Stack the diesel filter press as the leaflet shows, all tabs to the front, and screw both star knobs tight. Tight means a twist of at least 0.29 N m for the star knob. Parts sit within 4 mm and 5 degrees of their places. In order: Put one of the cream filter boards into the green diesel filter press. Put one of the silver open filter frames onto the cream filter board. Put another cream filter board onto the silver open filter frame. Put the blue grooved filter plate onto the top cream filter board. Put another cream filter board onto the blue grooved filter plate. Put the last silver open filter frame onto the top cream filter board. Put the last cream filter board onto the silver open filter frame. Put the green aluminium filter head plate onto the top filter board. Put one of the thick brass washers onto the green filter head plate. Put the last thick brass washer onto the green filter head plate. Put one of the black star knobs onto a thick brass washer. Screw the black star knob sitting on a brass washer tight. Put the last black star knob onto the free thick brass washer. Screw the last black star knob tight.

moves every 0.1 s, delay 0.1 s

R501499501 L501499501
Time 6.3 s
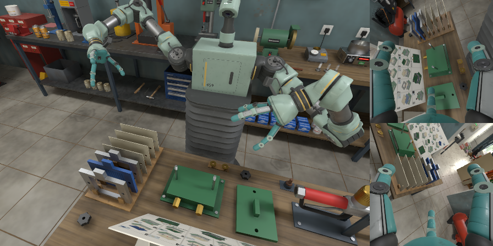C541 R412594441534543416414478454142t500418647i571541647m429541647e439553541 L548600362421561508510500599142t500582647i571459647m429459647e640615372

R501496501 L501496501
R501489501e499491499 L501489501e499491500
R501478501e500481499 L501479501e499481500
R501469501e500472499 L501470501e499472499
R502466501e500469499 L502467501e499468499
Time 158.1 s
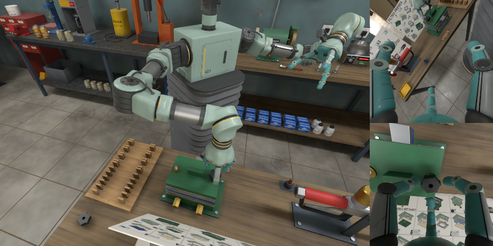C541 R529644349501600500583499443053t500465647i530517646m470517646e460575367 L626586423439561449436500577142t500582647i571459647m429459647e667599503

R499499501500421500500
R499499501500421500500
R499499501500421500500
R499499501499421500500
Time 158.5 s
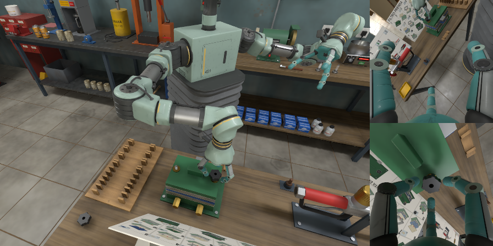C541 R529644349500600500597500524053t500465647i530517646m470517646e460580367 L626586423439561449436500577142t500582647i571459647m429459647e667599503

R499499501499421500500
R499499501499421500500
R499499501500421500500
R500499501500421500500
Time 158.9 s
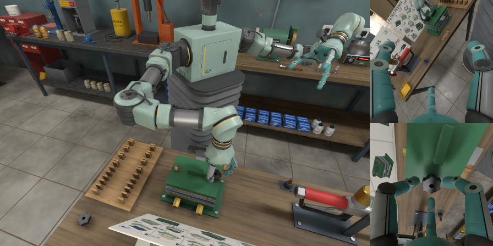C541 R528644349500600500546500589053t500465647i530517646m470517646e460585367 L626586423439561449436500577142t500582647i571459647m429459647e667599503

R500499501500421500500
R500499501499421500500
R499499501499421500500
R499499501500421500500
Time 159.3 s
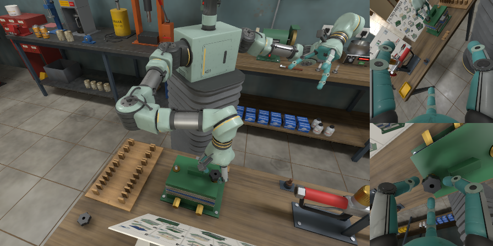C541 R529644349500600500464500593053t500465647i530517646m470517646e460591368 L626586423439561449436500577142t500582647i571459647m429459647e667599503

R499499501500421500500
R499501500500421500500
R499503500499425500500
R499503501499445500500
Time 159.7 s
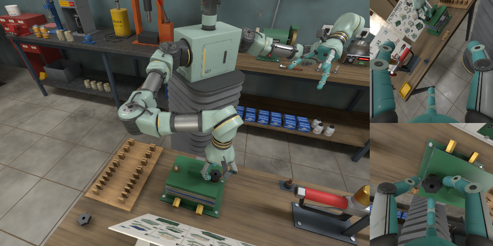C541 R529644349500600500406500534053t500465647i530517646m470517646e461596368 L626586423439561449436500577142t500582647i571459647m429459647e667599503

R499502501500468500500
R499500501500487500500
hold
hold
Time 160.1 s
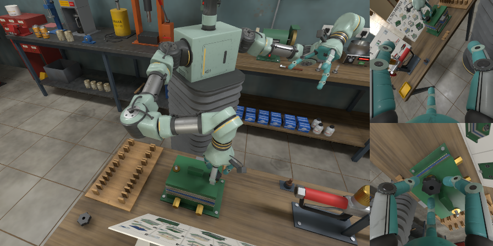C541 R529645349500600500401500487053t500465647i530517646m470517646e462600369 L626586423439561449436500577142t500582647i571459647m429459647e667599503

hold
R499503501t500505500i497498500m504498500
R499507501t500512500i490495500m510495500
R499508501t500512500i490495500m510495500
R499505501500504500500t500503499i497498499m504498499
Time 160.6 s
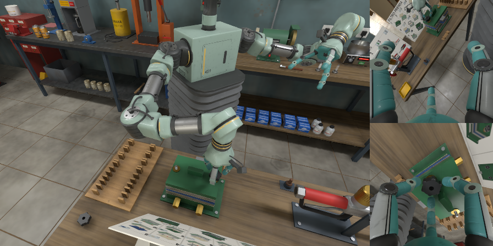C541 R529646349500600500401500486044t500470647i527515646m473515647e462601369 L626586423439561449436500577142t500582647i571459647m429459647e667599503

R499503500500523500500t500509495i489493494m514491493e502502500
R499503500500546500500t500518491i478488488m524485486
R499502500500566500500t500522489i473486485m528483483
R499500500500575500500t500519491i476488487m526485485
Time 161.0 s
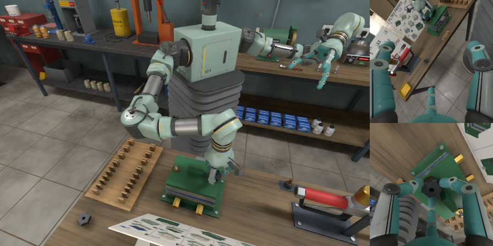C541 R529647349500600500400500503034t500476645i522511645m477513645e462601369 L626586424439561449436500577142t500582647i571459647m429459647e667599503

R499499500500578500500t500516492i479488488m524486486
R499499500500579500500
R499499501500579499500t500514494i481489490m521488489
R499499501500579499500t500515493i480488489m522487487
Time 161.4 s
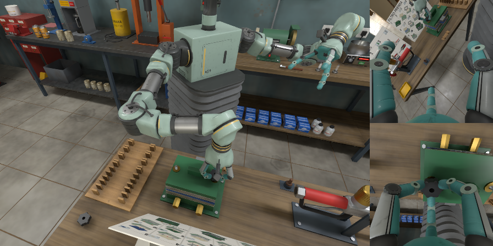C541 R529648349500600500434500575030t500478644i520512644m479512644e461595368 L626586423439561449436500577142t500582647i571459647m429459647e667599503

R499499501500579499500t500516492i478488488m524486486
R500499501500579500500t500514494i481490490m521487489
R500499501500579500500t500515493i479489489m522487487
R500499501500579500500t500516492i478488488m523486486
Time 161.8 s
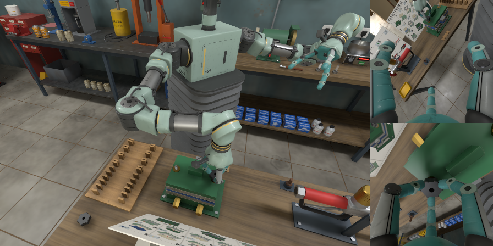C541 R528648349500600500512500599030t500478644i520511644m479512644e460590368 L626586423439561449436500577142t500582647i571459647m429459647e667599503

R500499500500579499500t500514494i480490490m521488489
R500499500500579499500t500517492i478489488m523486486
R500499500500579499500
R500499500501579499500
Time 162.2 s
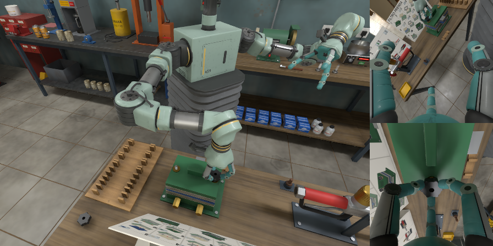C541 R528648349500600499582500557030t500477644i520511644m479512644e460585367 L626586423439561449436500577142t500582647i571459647m429459647e667599503

R500499500501579499500
R500499500500579499500
R500499500500579500500
R500499500500578500500
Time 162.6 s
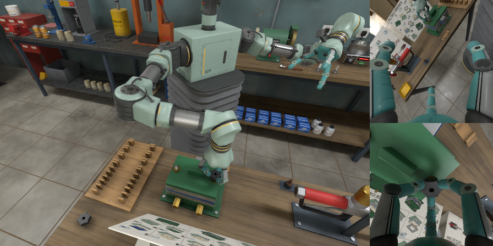C541 R528648349500600500597500476030t500477644i520511644m479511644e460580367 L626586423439561449436500577142t500582647i571459647m429459647e667599503

R500499500500578500500
R500499500500579499500
R500499500500579499500
R500499500500579499500
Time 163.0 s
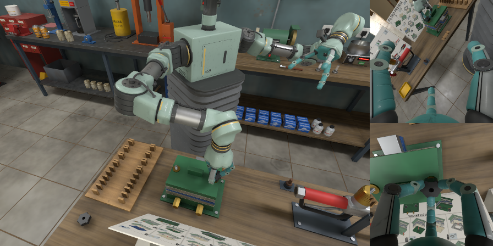C541 R528648349500600500547500412030t500477644i520511644m479511644e461575367 L626586423439561449436500577142t500582647i571459647m429459647e667599503

R500499500500579500500
R500499500500579500500
R500499500500579500500
R500499500500575500500
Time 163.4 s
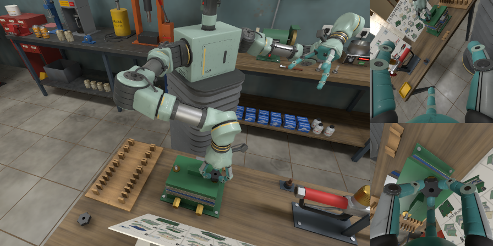C541 R528648349500600500465500406030t500477644i519511644m479511644e463570367 L626586423439561449436500577142t500582647i571459647m429459647e667599503

R500499500500555500500
R500499500500533500500
hold
hold
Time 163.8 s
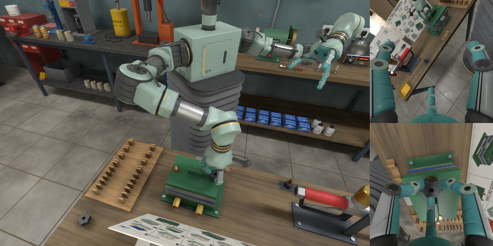C541 R528648349500600500415500448030t500477644i519512644m479511644e464565368 L626586423439561449436500577142t500582647i571459647m429459647e667599503

hold
Rm525488486
Rt500513495i484491492m519490491
Rt500504499i494497498m507497498
R500497500t500499500i501500500m499500500
R500494500t500498500i502501500m499501500
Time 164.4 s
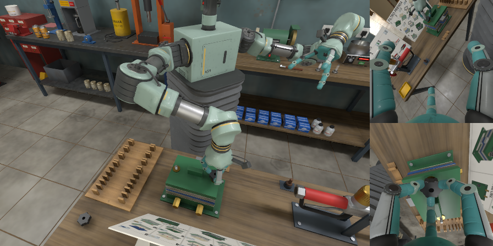C541 R528648349500600500412500452032t500477645i520512644m478511645e464565368 L626586423439561449436500577142t500582647i571459647m429459647e667599503

R499490500499495500500t500497500i502501500m498501500
R499488501499476500500t500496500i503502500m498501500
R499488501499453500500t500493500i506503501m496503500
R499492502500434500500t500494501i506503502m496504501
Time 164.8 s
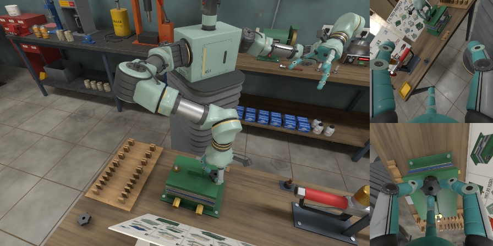C541 R529646349500600500418500442039t500472645i523514644m475513645e464564368 L626586423439561449436500577142t500582647i571459647m429459647e667599503

R499496501500425500500t500495501i505503502
R499498501500422500500i503502501m498502501
R499499500500422500500
R499499501500421501500i502501500m499501500
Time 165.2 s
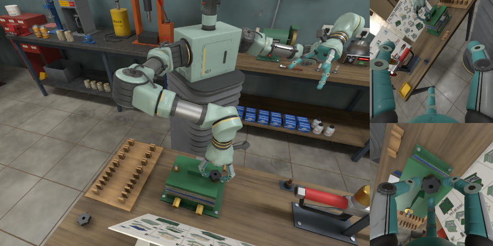C541 R529644349501600500483500401051t500466646i528517646m471516646e462568368 L626586423439561449436500577142t500582647i571459647m429459647e667599503

R499499501500421501500i501500500
R499499501499421500500
R499499501500421500500
R499499501500421500500
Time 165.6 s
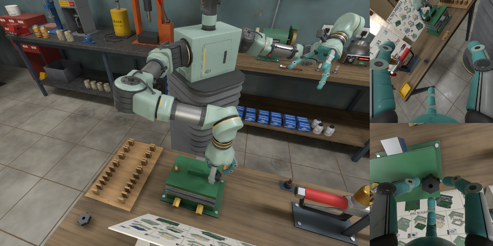C541 R529644349500600500563500422052t500466646i530517646m470517646e461574367 L626586423439561449436500577142t500582647i571459647m429459647e667599503

R499499501500421500500
R499499501500421500500
R499499500499421500500
R499499501499421500500
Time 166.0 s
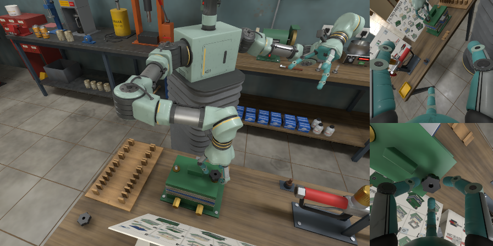C541 R529644349500600500600500495052t500466646i530517646m470517646e460579367 L626586423439561449436500577142t500582647i571459647m429459647e667599503

R499499501499421500500e502522500
R499499501500421500500
R499499501500421500500
R499499501500421500500
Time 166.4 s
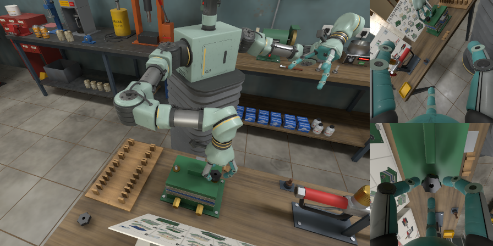C541 R529644349500600500570500572052t500466646i530517646m470517646e460585367 L626586423439561449436500577142t500582647i571459647m429459647e667599503

R499499501499421500500
R499499501499421500500
R499499501499421500500
R499499501500421500500
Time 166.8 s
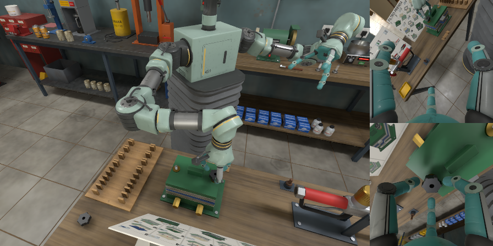C541 R528644349500600500492500600052t500466646i530517646m470517646e460591368 L626586423439561449436500577142t500582647i571459647m429459647e667599503

R499498501500421500500
R499499500500421500500
R499499500499421500500e509522502
R499502500499421500500
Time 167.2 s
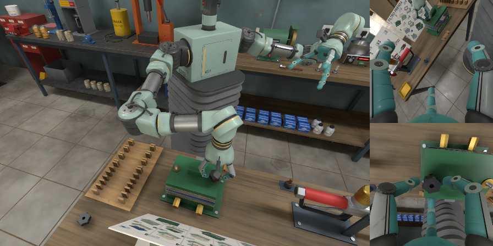C541 R528644349500600500420500560052t500466646i530517646m470517646e461596368 L626586423439561449436500577142t500582647i571459647m429459647e667599503

R499503501499425500500
R499503501500445500500
R499502501500468500500
hold
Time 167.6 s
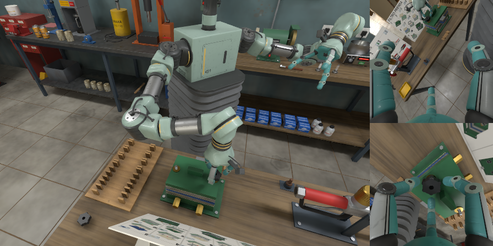C541 R528645349500600500400500490052t500466646i530517646m470517646e463603369 L626586423439561449436500577142t500582647i571459647m429459647e667599503

hold
hold
hold
R499503501t500503500i497498500m503498500
R499507501t500511500i490494500m510494500
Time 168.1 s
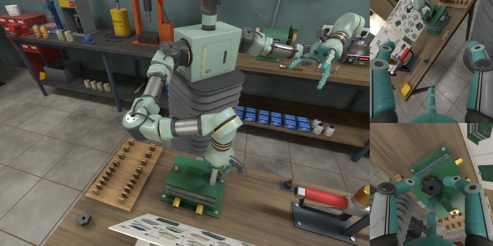C541 R528646349500600500401500484052t500466646i530517646m470517646e463604369 L626586423439561449436500577142t500582647i571459647m429459647e667599503

R499507501i490494500m510494500
R500505501500504500500t500501500i496498499m504498499
R499503501500523500500t500508496i487493494m514492493
R499503501500546500500t500517491i477487486m524485486
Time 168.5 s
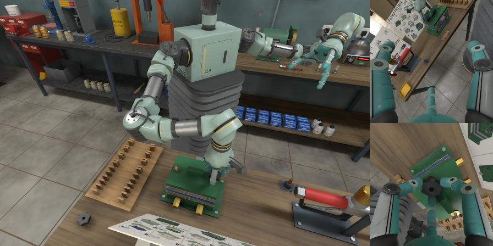C541 R529647349500600500401500486041t500472647i525514647m475515647e463605370 L626586424439561449436500577142t500582647i571459647m429459647e667599503

R499502500500565500500t500521490i472485484m527483484e497490498
R499501500500575500500i473486485
R499501501500578500500i474487486
R499501501500579500500m526483485
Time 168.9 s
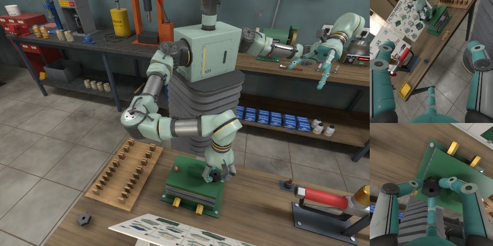C541 R528648349500600500412500548038t500474645i523512645m476515645e462602369 L626586423439561449436500577142t500582647i571459647m429459647e667599503

R500501501500579500500
R500501501500580500500
R500501501500580499500
R500501501500580499500
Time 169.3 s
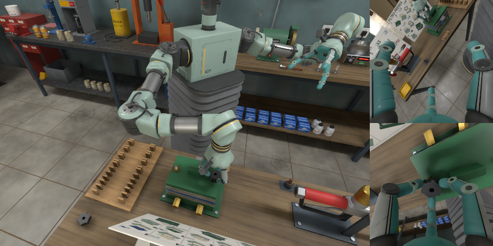C541 R528648349500600500477500597037t500474645i523512645m477514645e461596368 L626586423439561449436500577142t500582647i571459647m429459647e667599503

R500501501500580500500
R500500501500580500500
R500500501500580500500
R500500500500579499500
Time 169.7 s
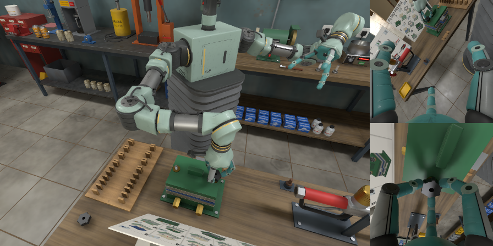C541 R528648349500600500558500582031t500476644i520511644m479511644e460590368 L626586423439561449436500577142t500582647i571459647m429459647e667599503

R499500500500579499500t500518493i475489487m523486488
R499500500500579499500t500518492
R499500500501579500500
R500500500501579500500m523486487e503488499
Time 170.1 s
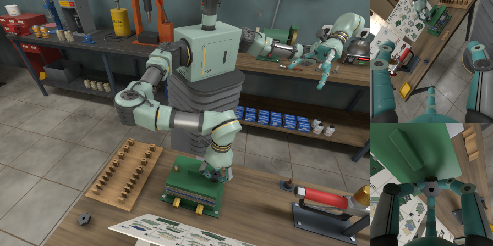C541 R528648349500600499599500511030t500477644i520511644m480511645e460585367 L626586424439561449436500577142t500582647i571459647m429459647e667599503

R500500500501579500500
R500500501500580499500
R500500501500580499500
R500500501500580499500
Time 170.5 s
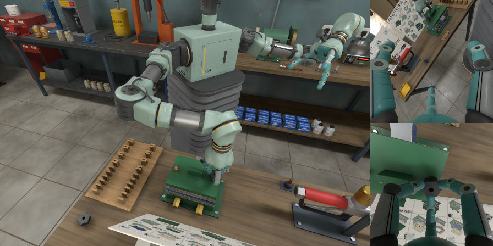C541 R528648349500600500575500433030t500477644i520511644m479510645e461581367 L626586423439561449436500577142t500582647i571459647m429459647e667599503

R500500500500579500500
R500500500500579500500i477488487m525488486
R500500500500579500500
R500500500500579499500
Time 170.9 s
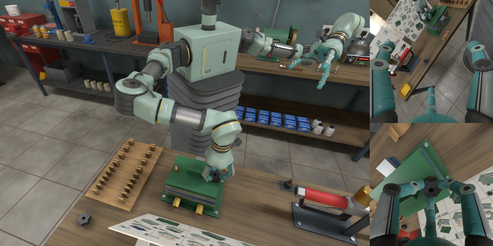C541 R528648349500600500500500400030t500477644i519511644m479510645e461576367 L626586423439561449436500577142t500582647i571459647m429459647e667599503

R500500500500579499500
R500500500500576499500
R500500500500556499500
R500500500500534500500
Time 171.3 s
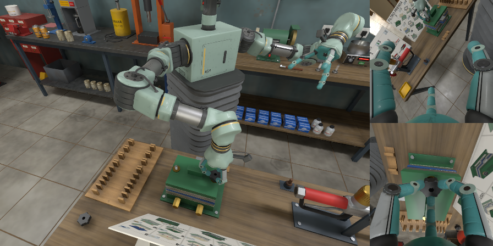C541 R528648349500600500427500432030t500477644i519511644m479511645e463571367 L626586423439561449436500577142t500582647i571459647m429459647e667599503

hold
hold
hold
hold
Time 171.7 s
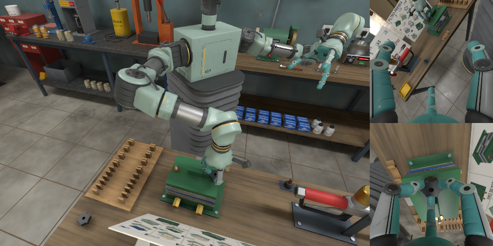C541 R528648349500600500415500448030t500477644i520511644m479511645e463569367 L626586423439561449436500577142t500582647i571459647m429459647e667599503

R500499500t500514494i482490491m519490490
R500498500t500505498i494496497m507497497
R500494500t500499500i501500500m499500500
R500491500500496499500t500498500i502501500m499501500
R500488500499476499500t500497500i502501500m498501500
R499488500499453499500t500496500i503502500m498501500
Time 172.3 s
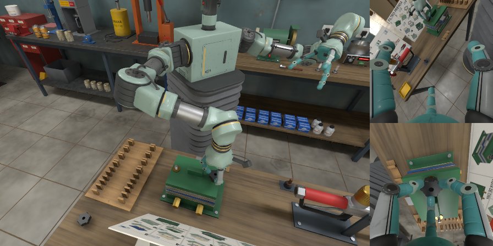C541 R529647349500600500416500447035t500475645i521512645m476512645e463568367 L626586423439561449436500577142t500582647i571459647m429459647e667599503

R499491501500434500500t500494501i506504501m495504500
R498495502500425500500t500494501i506504501m495504501
R499498501500423501500t500495501i505503501
R499499501500422500500t500497501m498502501
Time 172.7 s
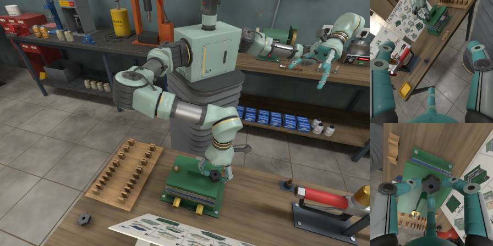C541 R529645349500600500466500406047t500468645i527516646m472516646e462570367 L626586423439561449436500577142t500582647i571459647m429459647e667599503

R499499501500421500500t500498501i502501501
R499499501500421500500
R499499501499421500500
R499499501499421500500
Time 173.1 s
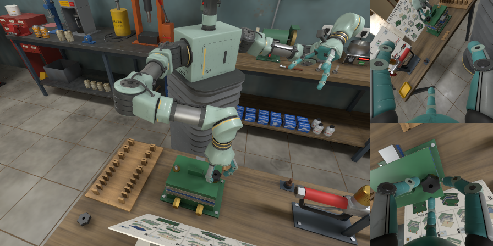C541 R529645349500600500548500412052t500466646i529517647m471517647e461576367 L626586423439561449436500577142t500582647i571459647m429459647e667599503

R499499501499421500500
R499499501500421500500
R499499500500421500500e503521500 Le500500498
R499499500500421501500
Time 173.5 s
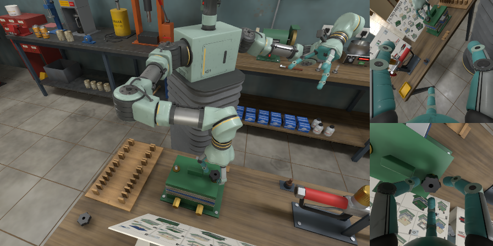C541 R529645349501600500598499478052t500466646i530517647m471517647e460581367 L626586423439561449436500577142t500582647i571459647m429459647e667599503

R499499501499421500500
R499499501499421500500
R499499501499421500500
R499499501500421500500
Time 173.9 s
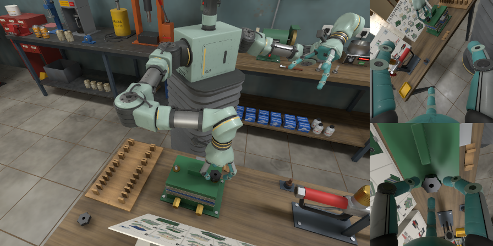C541 R528645349501600500581500559052t500466646i530517647m471517647e460587367 L626586423439561449436500577142t500582647i571459647m429459647e667599503

R500499501500421500500
R500499501500421500500
R499499501499421500500e507520501
R499499501499421500500
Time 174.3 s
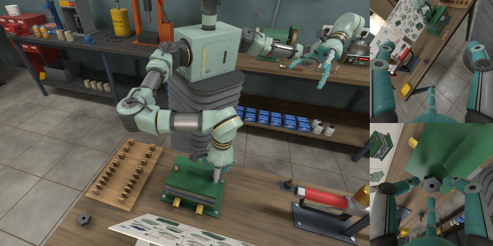C541 R529645349501600500510500600052t500466646i530517647m471517647e460592368 L626586423439561449436500577142t500582647i571459647m429459647e667599503

R499499501499421500500
R499499501499421500500
R499499501499421500500e507523503
R499499501500421500500
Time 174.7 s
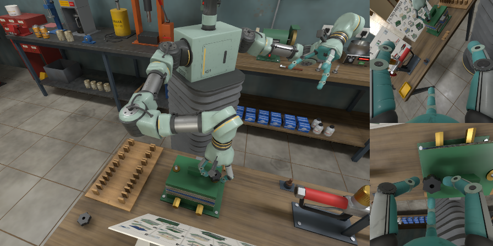C541 R529645349500600500432500573052t500466646i530517647m471517647e461598368 L626586423439561449436500577142t500582647i571459647m429459647e667599503

R499501501500421500500
R499503500500425500500
R499503500499445500500
R499502501499468500500
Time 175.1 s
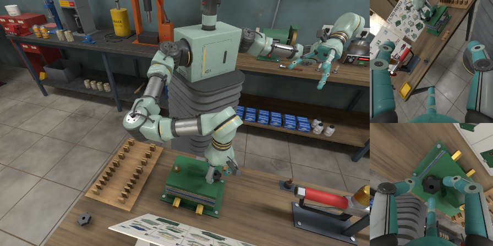C541 R529645349501600500400501499052t500466646i530517647m471517647e463604369 L626586423439561449436500577142t500582647i571459647m429459647e667599503

hold
R499499501500496500500
hold
hold
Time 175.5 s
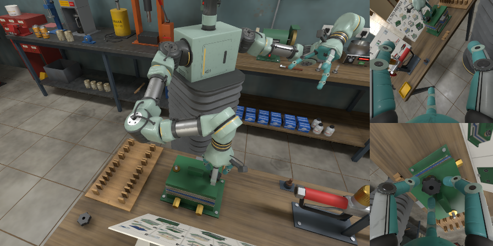C541 R529646349500600500402500480052t500466646i530517647m471517647e464607370 L626586423439561449436500577142t500582647i571459647m429459647e667599503

R499503501t500504500i496498500m503498500
R499507501t500512500i489494500m510494500
R499508501t500509500i493495500m507496500
R499506501500504500500t500505498i492495497m508495497
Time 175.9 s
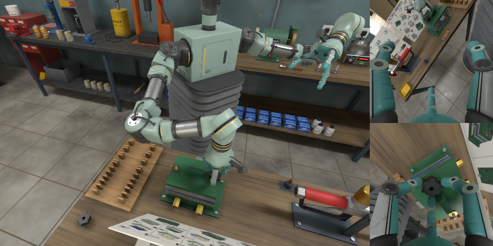C541 R529647349500600500402500480042t500472647i525515647m474515647e464607370 L626586423439561449436500577142t500582647i571459647m429459647e667599503

R499504501500523500500t500512494i483490491m518489491e502502500
R499503500500546500500t500521490i473485484m527483484e501494498
R499502500500566500500t500521490i472485484m527483484
R499501500500575500500
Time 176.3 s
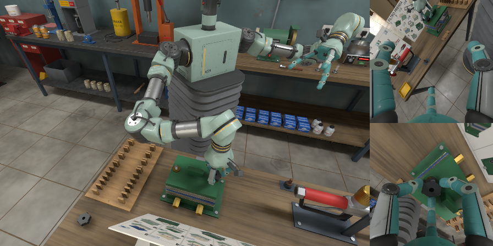C541 R529648349500600500400500506038t500474645i524512646m476514646e464608370 L626586423439561449436500577142t500582647i571459647m429459647e667599503

R499501501500579500500i473487485
R499501501500579500500
R499501501500580500500e498485497
R499501501500580500500
